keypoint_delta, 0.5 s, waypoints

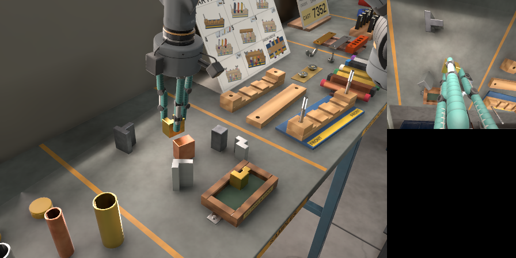R -44 466 678, -7 100 3, -23 -5 97, 36. Base. Camera 567, 0 59 81, 100 0 0

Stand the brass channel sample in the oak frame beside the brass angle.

R638493359498498532508501462 B500500500
